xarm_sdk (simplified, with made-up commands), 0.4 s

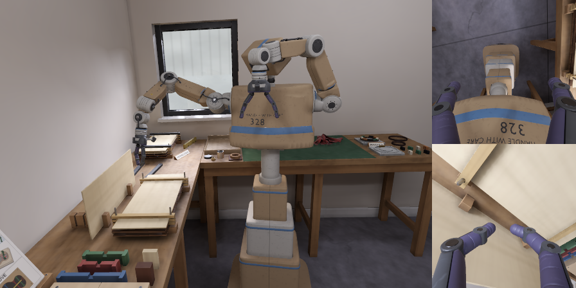R 214 -665 205, 25 -5 -97, 63 77 12, 21, tips 0 -21 146, 0 17 146. L 279 -51 465, 0 0 -100, 0 -100 0, 126, tips 0 75 146, 0 -74 147. Base. Camera 1427 5 688, -94 -20 -29, -20 98 -5
right.set_servo_cartesian([214.5, -664.7, 204.8, 173.1, 12.9, 139.3])
right.set_gripper_position(139)
right.move_thumb(0.0, -20.6, 145.7)
right.move_index(0.0, 16.7, 145.8)
left.set_servo_cartesian([279.1, -50.6, 465.2, -179.9, 0.1, 0.0])
left.set_gripper_position(850)
left.move_thumb(0.0, 74.6, 146.0)
left.move_index(0.0, -74.1, 146.5)
base.move(0.0, 0.0, 0.0)

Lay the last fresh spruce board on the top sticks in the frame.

right.set_servo_cartesian([275.2, -711.9, 248.6, 174.8, 21.6, 164.0])
right.set_gripper_position(69)
right.move_thumb(0.0, -14.9, 144.5)
right.move_index(0.0, 8.9, 144.0)
left.set_servo_cartesian([279.2, -50.7, 465.3, -179.9, 0.2, 0.0])
base.move(0.1, 0.2, 0.0)
